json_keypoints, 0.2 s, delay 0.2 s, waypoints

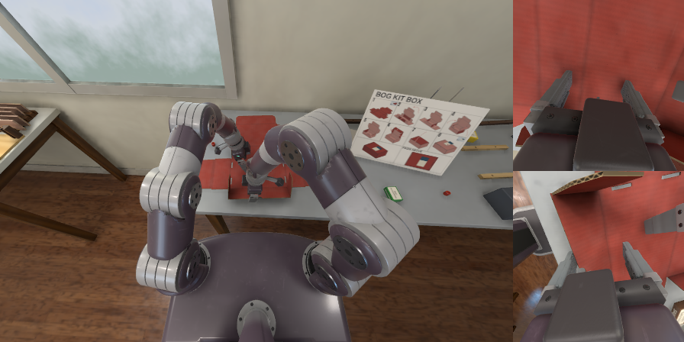R 353 19 47, 16 12 -98, 99 2 16, 86. L 518 46 19, 1 -30 -95, -100 -3 0, 94. Base. Head 0 57. Camera 6 1 714, 55 0 -84, 0 -100 0
{"right": {"points": [333.6, 5.0, 164.6, 300.7, 18.2, 38.3, 405.2, 19.8, 55.7]}, "left": {"points": [516.4, 82.4, 133.1, 460.9, 44.0, 18.7, 574.6, 47.7, 18.9]}, "base": [0.0, 0.0, 0.000], "head": [0.001, 0.995]}

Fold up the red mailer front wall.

{"right": {"points": [377.6, -9.5, 181.6, 364.8, 18.8, 64.8, 393.0, 19.3, 65.2]}, "left": {"points": [513.2, 81.7, 120.4, 456.7, 43.8, 6.3, 570.6, 47.1, 5.8]}, "base": [0.1, 0.0, 0.000]}
